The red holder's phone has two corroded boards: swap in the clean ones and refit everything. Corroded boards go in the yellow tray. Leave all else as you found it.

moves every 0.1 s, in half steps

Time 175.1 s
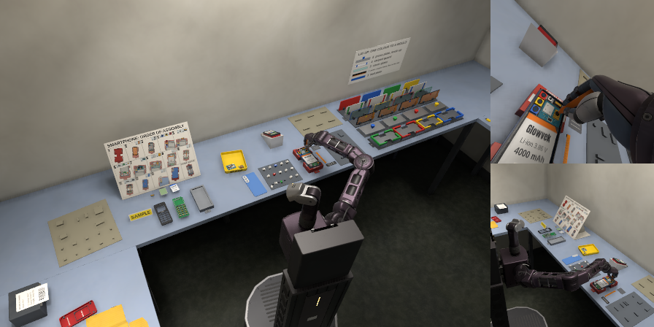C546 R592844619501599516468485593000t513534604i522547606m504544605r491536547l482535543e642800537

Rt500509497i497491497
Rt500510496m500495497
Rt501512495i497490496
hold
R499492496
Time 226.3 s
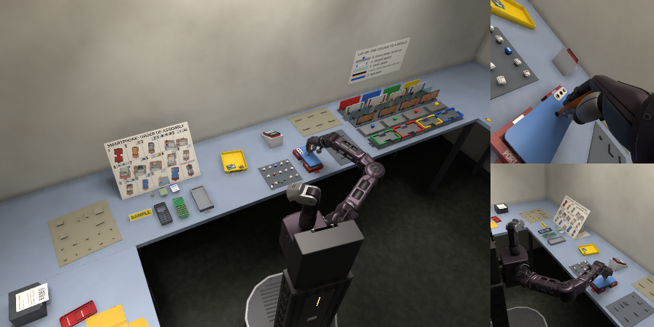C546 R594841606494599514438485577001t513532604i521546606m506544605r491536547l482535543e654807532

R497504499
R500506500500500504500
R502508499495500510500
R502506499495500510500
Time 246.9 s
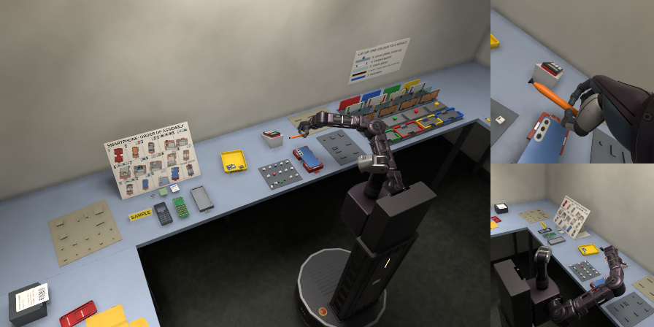C546 R582827621486599494460500592002t516526591i517544592m505537553r491536547l482535543e665790590

hold
hold
hold
R494502507
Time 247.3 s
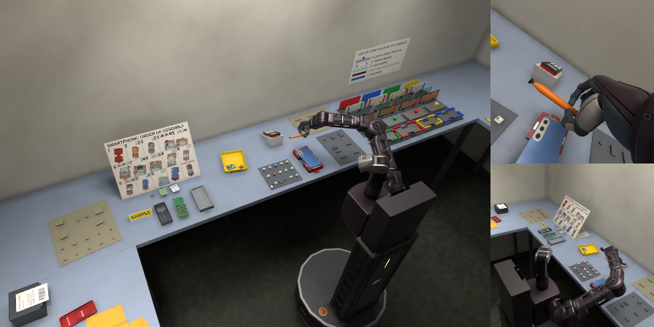C546 R583827621486599494460500592002t516526591i517544592m505537553r491536547l482535543e666790590

R490510517501500497500
R478522537502500495500
R470532550503500492500
R468550556505500490500
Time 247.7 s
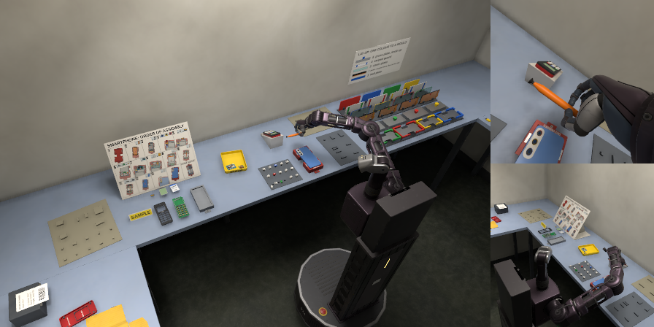C546 R578832629490599495460500592002t516526591i517544592m505537553r491536547l482535543e659794591

R472562550505500491500
R482572535
R490574519e487538510
R496576506e497532510
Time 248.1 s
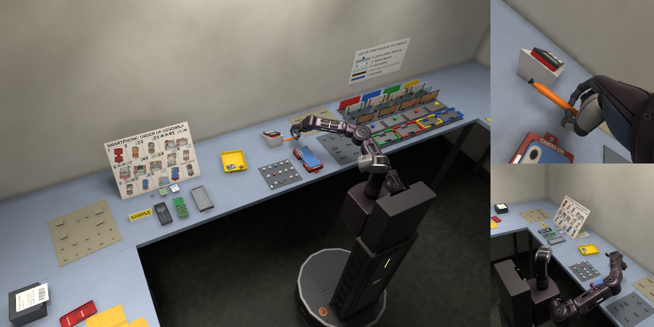C546 R575846636493600497460500592002t516526591i517544592m505537553r491536547l482535543e652802592

R497574499e499530509
R499562498
R499548498
R499534498
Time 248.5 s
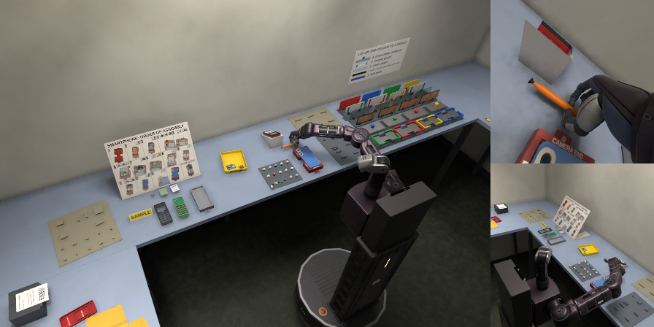C546 R575858636493600497460500592002t516526591i517544592m505537553r491536547l482535543e652808594

R501526497
R501518497
R499514498
R499508498
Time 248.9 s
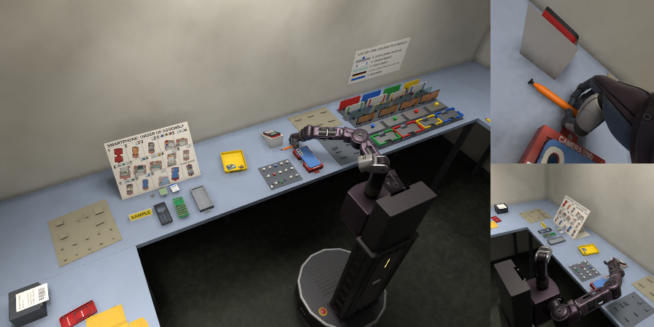C546 R575862636493600497460500592002t516526591i517544592m505537553r491536547l482535543e652810594

hold
R499502498
Rt500506497i499494497
hold
Rt500503499i500497499
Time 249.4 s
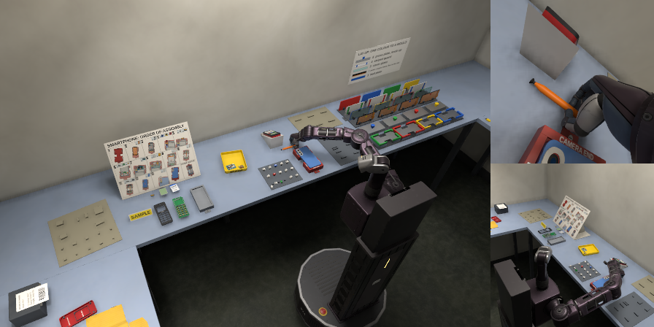C546 R575862636493600497460500592002t516526591i516544592m505537553r491536547l482535543e652810594

Rt501500500i502500500
Rt501498500i502502500
Rt500495500i501504500
Rt499490500i500514500m500499502r500500501l500500501
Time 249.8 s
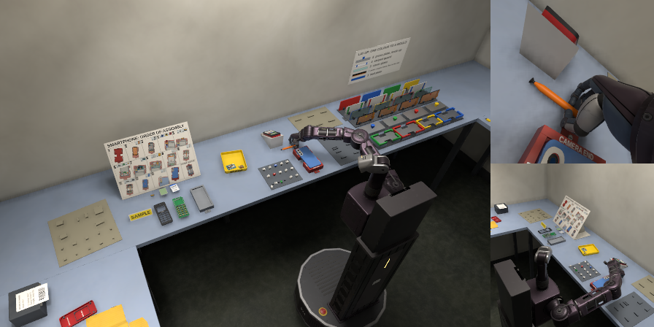C546 R575862636493600497460500592005t516524591i518546592m505537553r491536547l482535543e652810594

Rt498490500i498515499m500500505r500499504l501498502
Rt498498500i498510500m500499506r500499503l500498504
Rt499503500i498503500m500500505r500499505l500499503
R499494498t499501500i498503500m500500504r500500503l500500502
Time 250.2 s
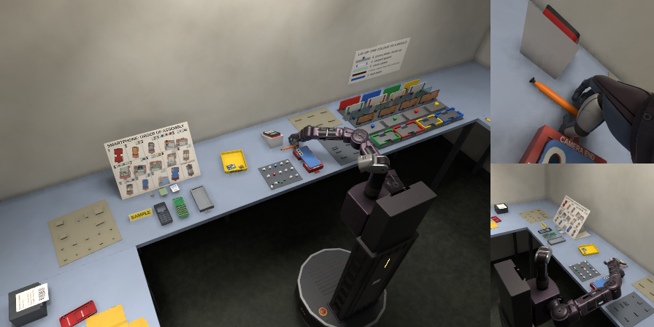C546 R575862636493600497460500592018t514518591i516559592m505536559r491535551l481533546e652810594

R499486498m500500503r500501503l501500501
R501470497t499490501i498512502r500500502l501500501
R500452496t499486508i498518511l501500501
R504442488t499482512i499523512l500500501
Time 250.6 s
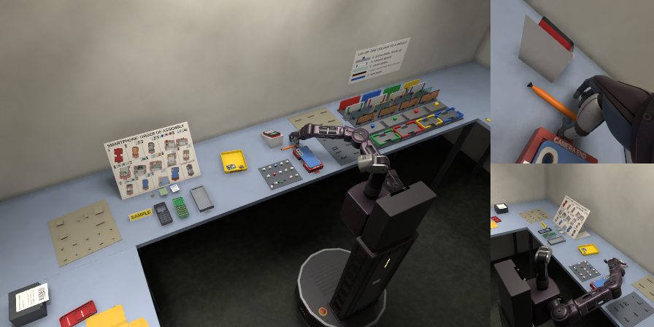C546 R575857636493600497460500592029t514512593i513570596m505536562r491535554l482533548e653808594

R508440477t500476510i500516509r500499501l500500501e510458494
R516440464t501485505i501509502l500500501
R521444451t500493501i500503500l500500501
R526448445t499498500l500500501
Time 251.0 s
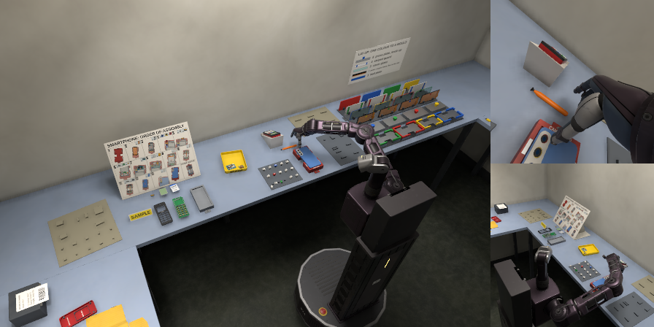C546 R578846630493600497460499592059t514490603i513587605m505536562r491534555l482533549e657799593

R526452445
R520460453l501500501
R513472467
R507484480
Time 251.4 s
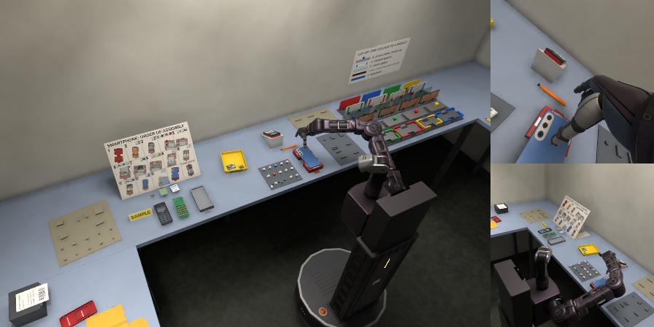C546 R582838621492600498460499592060t512490603i513588604m505536562r491534555l482533550e663793592

hold
hold
hold
hold
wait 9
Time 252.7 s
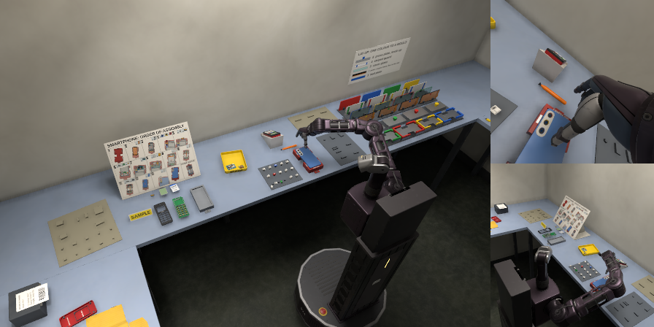C546 R583837620493600497460500592060t512489603i513588604m505536562r491534555l482533550e664793592

B498503499
B496509496
B493516494
B490522491
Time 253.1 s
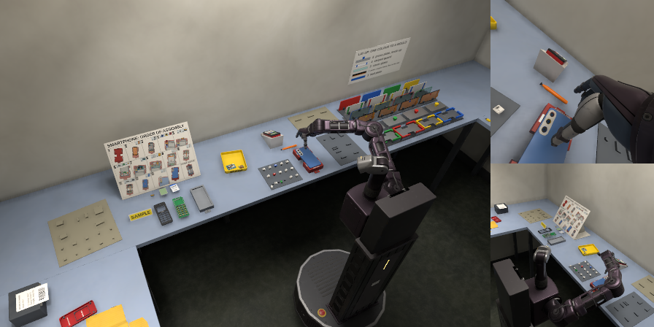C546 R582837618493600497461500592060t512489603i513588604m505536562r491534555l482533550e662793589

B487529489
B484535486
B481540485
B479544483
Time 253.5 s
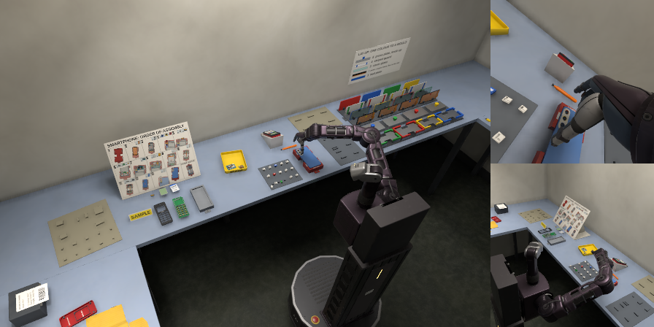C546 R577837609493600497464500593060t512489603i513588604m505536562r491534555l482533550e656793576

B477549481
B476554478
B474558477
B473561476
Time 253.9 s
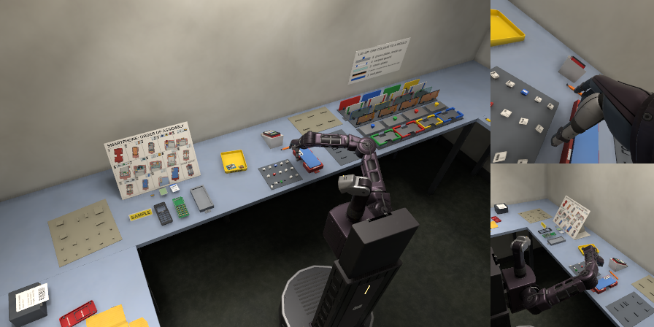C546 R568837594492600498470500595060t512489603i513588604m505536562r491534555l482533550e646793557

B471565475
B471565475
B470566474
B469568473
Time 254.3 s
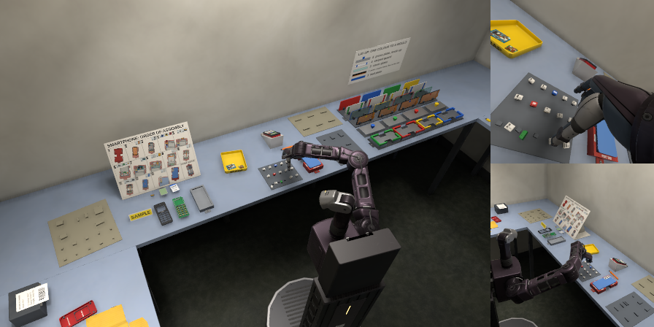C546 R557837577492600498478500597060t512489603i513588604m505536562r491534555l482533550e631793534

B470568474
B470568474
B470566474
B471563475
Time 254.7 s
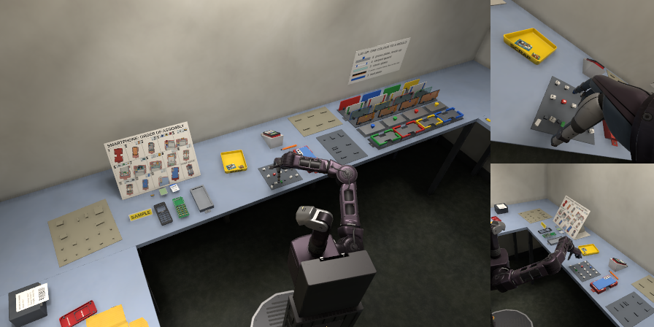C546 R543837560492600499485500599060t512489603i513588604m505536562r491534555l482533550e614793511

B473561476
B474558477
B476554479
B477550481
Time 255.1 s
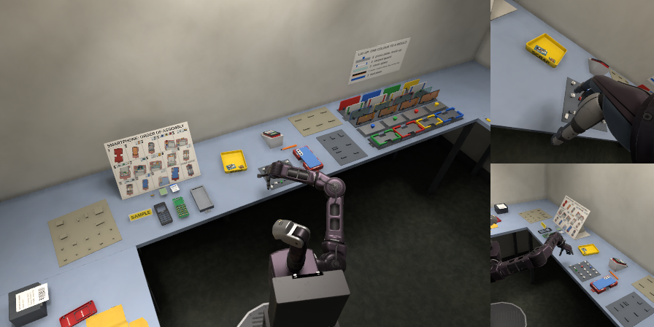C546 R531837546492600500492500600060t512489603i513588604m505536562r491534555l482533550e598793493

B479545482
B481540484
B484535486
B487528489
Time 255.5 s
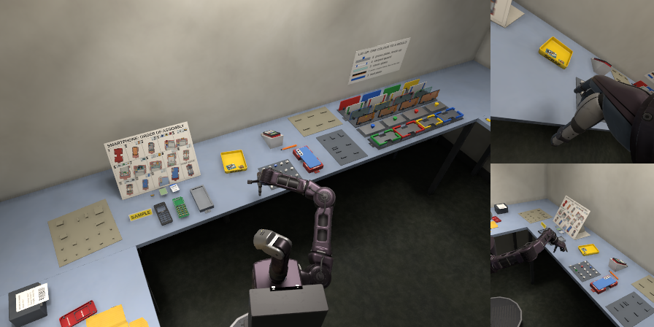C546 R521837536492600500497500600060t512489603i513588604m505536562r491534555l482533550e586793480

B490522492
B493516494
B495510496
hold
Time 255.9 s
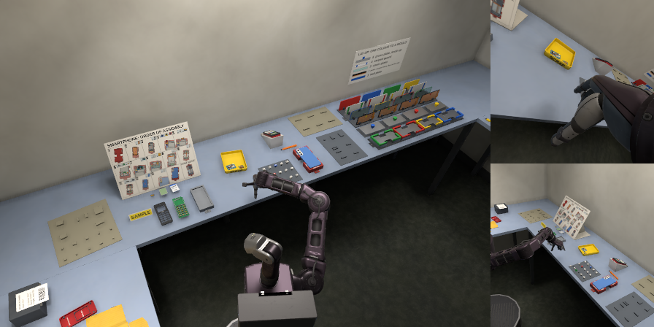C546 R517837533492600500499500600060t512489603i513588604m505536562r491534555l482533550e580793475

hold
hold
hold
hold
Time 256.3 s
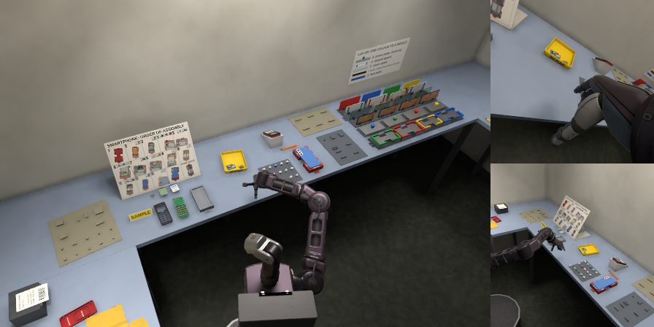C546 R517837533492600500499500600060t512489603i513588604m505536562r491534555l482533550e580793475

R503500503500500496500t500504501i500498501
R510500509501498491500t500516501i500488501
R523502519502496482500t500516501
R533504530502494473500t500513500i500488500e484490498
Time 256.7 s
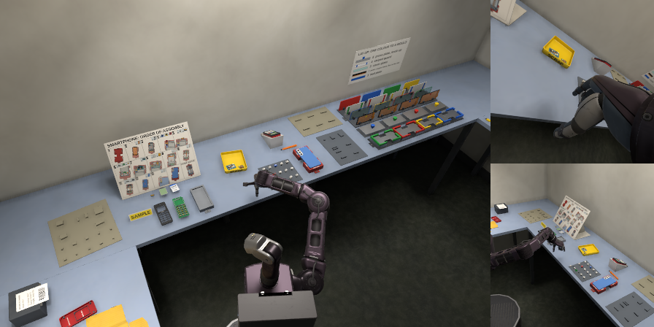C546 R520838535498600501497499600043t513502605i513578605m505536562r491534555l482533550e580793475

R543506537504492466500t500512500i500489500e477484496
R547506542505490464500t500514500i500487500e476490499
R547508544507490463500t500513500i500488500
R548508546507490463500t500501500i500499500
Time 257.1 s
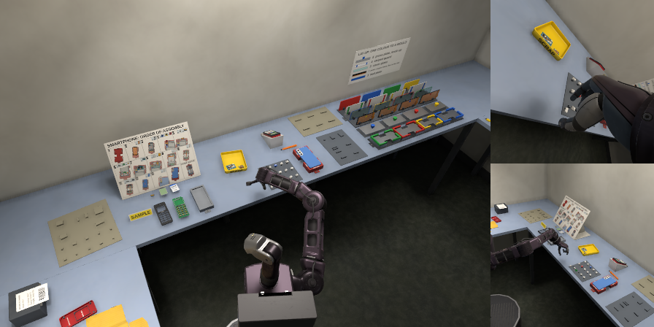C546 R529839544521598504491498600021t513516605i513564605m505536562r491534555l482533550e575792475

R549508543504492462500t500503499i500496499m500500499r500500499l500500499
R549508543504492462500t500499500i500498500m500500501r500500501l500500501
R549508543504492462500t500504499i500494499m500500499r500500499l500500499
R547508544506490461500t500502500i500497500m500500501r500500501l500500501
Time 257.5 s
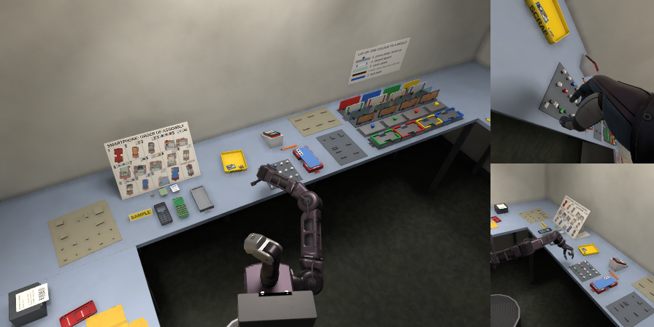C546 R540841553545589509484498599018t513518604i513561605m505536562r491534555l482533550e571795477

R545508538506490461500t500503500r500500499l500500499
R538510532505490464500t500503500i500498500m500500498r500500498l500500499
R530514527503492471500t500501500i500499500m500501500r501500500l501500500
R524520523504494477500t500503500i500497500m500500499r500500499l501500499
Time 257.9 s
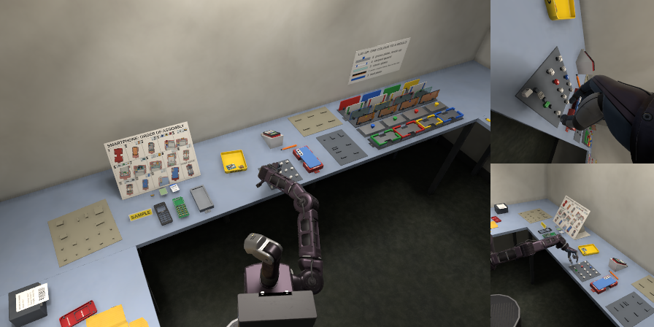C546 R549843560564575515478500597014t513521604i513559605m505537561r492534554l482533549e568799479

R520532518503498486500t500501500i500499500m500500501r500500501l500500501
R518544512502500493500t500503500i500497500m500500499r500500499l500500499
R509544507t500498500i500501500m500500501r500500501l500500501e506536510
R503534503e509530507
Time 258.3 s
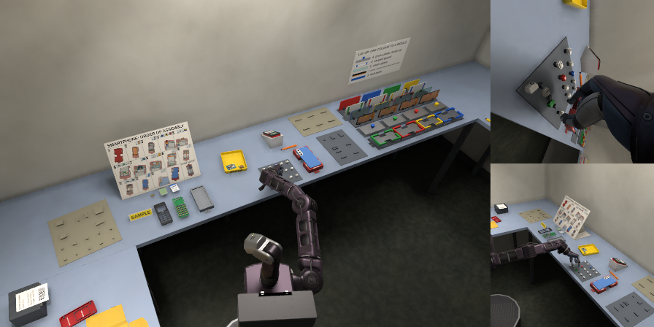C546 R553850564569570516477500597011t513523604i513557605m505537561r492534554l482533549e568805481

R499516498
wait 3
R499500498
hold
hold
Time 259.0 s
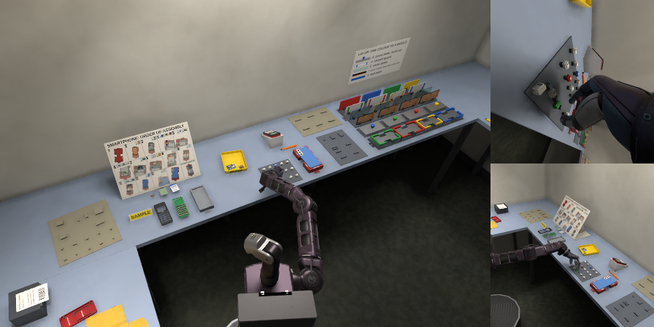C546 R553853564569571516477500597015t513520604i513558605m505536562r492534555l482533550e569807481

R497498499
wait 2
R497506499500502500500
R496514501500504500500
R496520501500504500500
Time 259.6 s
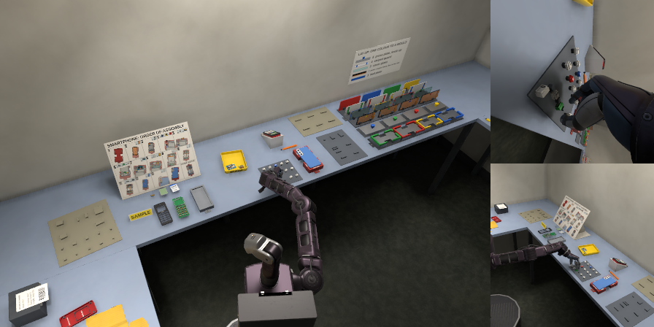C546 R553855564569571515478500598015t513520604i513558605m505536562r492534555l482533550e567808482

R496518501500504500500
R499516498
R499514498
hold
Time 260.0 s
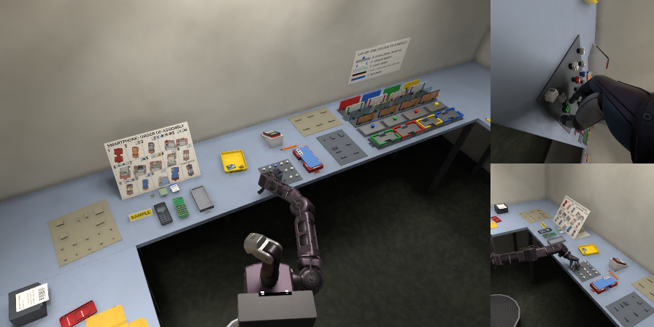C546 R553858564569571514480500598015t513520604i513558605m505536562r492534555l482533550e566810482

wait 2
Rt500504500i500497500
hold
Rt500504500i500497500
Rt500503500i500497500
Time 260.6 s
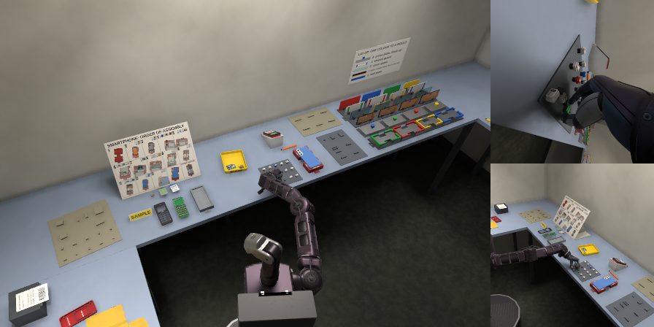C546 R553858564569571514480500598009t513524604i513556605m505536562r492534555l482533550e566811482

Rt500503500i500497500
Rt500503500i500497500
Rt500503500i500496500
Rt500503500
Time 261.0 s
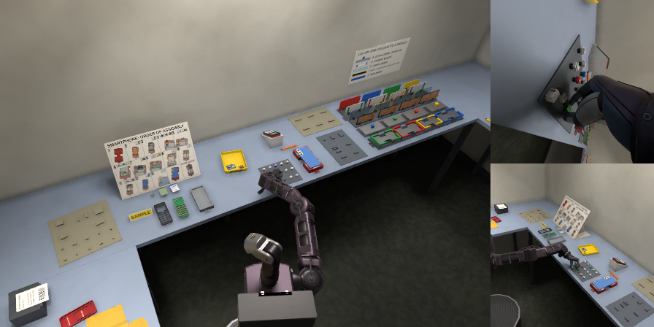C546 R553858564569571514480500598005t513527604i513552605m505536562r492534555l482533550e566811482

Rt500504500i500496500
Rt500503499i500497499
Rt500505498i501495498m500500498r500500498l500500498
Rm500500497
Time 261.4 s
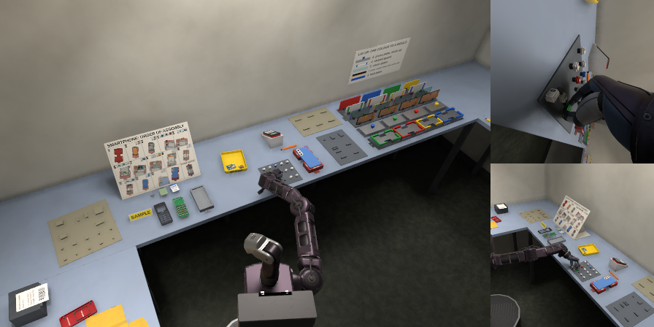C546 R553858564569571514480500598004t513528604i513551605m505537561r492534554l482533549e566811482

Rt500507498i501493498r500500497
Ri501494499m500500497l501500498
Rm500500497r500500498
Rt501506499r500500498l501501498
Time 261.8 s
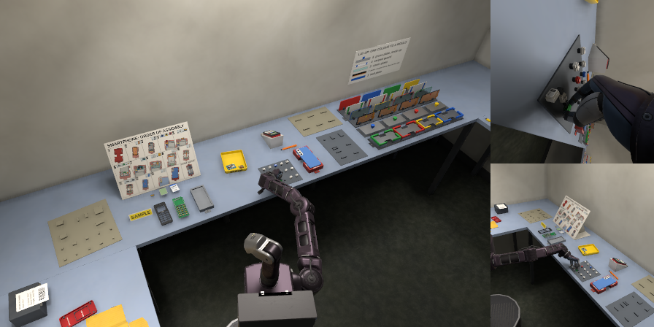C546 R553858564569571514480500598003t512528604i513552605m506537557r492534552l483533547e566811482

hold
hold
hold
R499500498m500500499r500501499l500501499
hold
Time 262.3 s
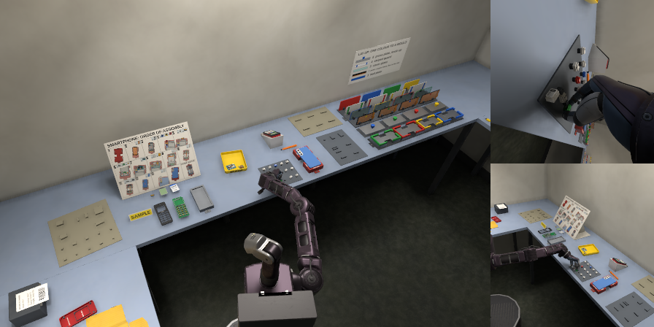C546 R553858564569571514480500598003t513528604i513551605m506537557r492534550l483534546e566811482

hold
R499492498
R499484498
R499476498
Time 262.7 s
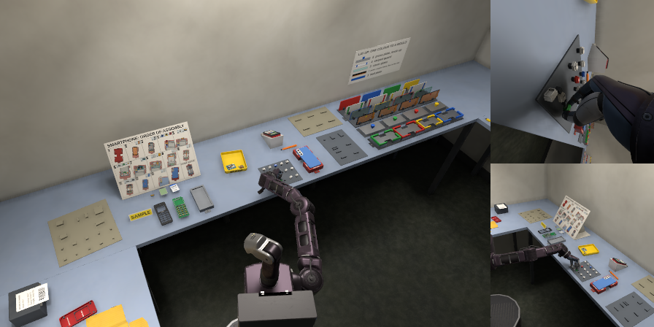C546 R553857564569571514480500598003t513528604i513551605m506537556r492535550l482535545e566810482

R499470496
R499458496
R499450498
R499456498
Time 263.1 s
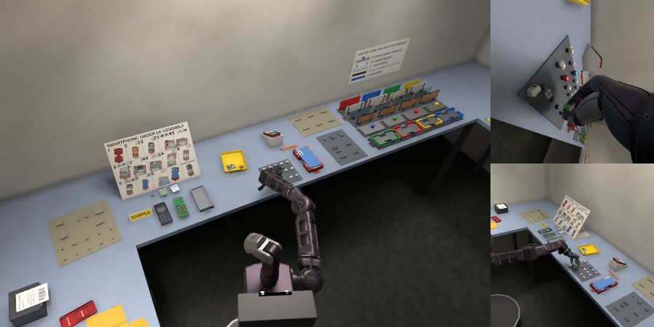C546 R553850564569571514480500598003t513528604i513551605m506537556r492535550l482535545e567807481

R499470498
R497484499
hold
hold
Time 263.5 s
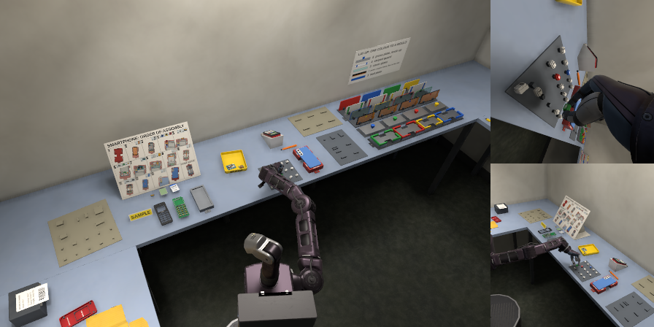C546 R553846564569571514480500598003t513528604i513551605m506537556r492535550l482535545e567805481

hold
R499498498501500504500
R501498497500502511500
R503498497500504522500
R503500497498504529500
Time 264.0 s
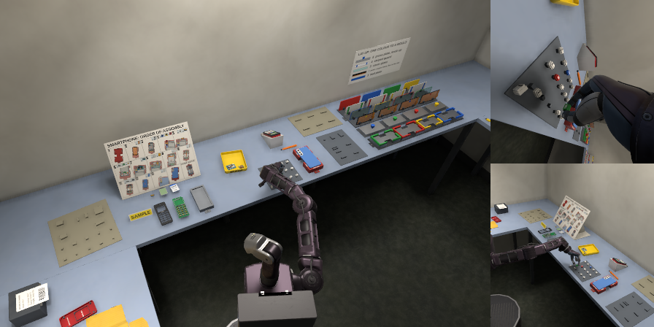C546 R553846564564576513481499598003t513528604i513551605m506537556r492535550l482535545e569805481

R503502497499504535500e533494496
R505502496498504539500
R505502496499506541500t502506498
R505504496497506542500
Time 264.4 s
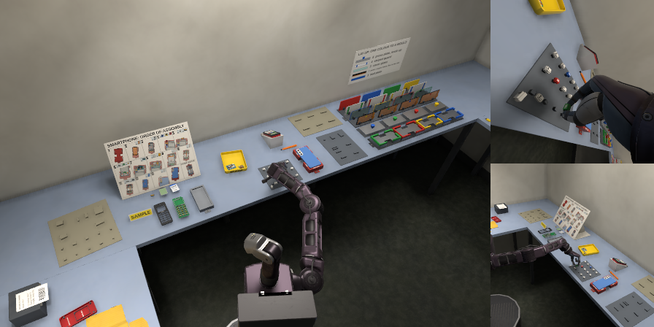C546 R553847564543590510485496599003t513528604i513551605m506537556r492535550l482535545e576804480

R505504496496506540500
R505504496496504540500
R504504494498504539500
R505504496499506541500
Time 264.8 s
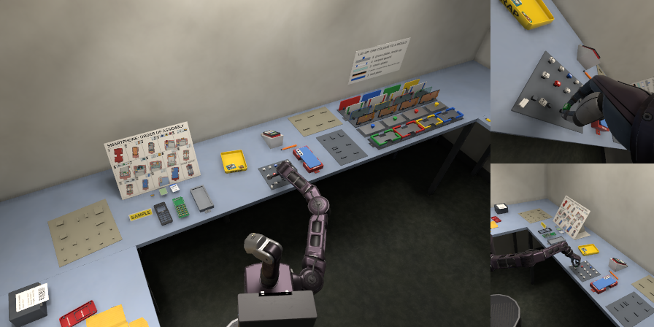C546 R554849563517598507489495599003t514528604i513551606m506537556r492535550l482535545e584807479

R505504496499506541500
R505504496497506542500
R505506496496506540500e535516491
R507506495498506539500
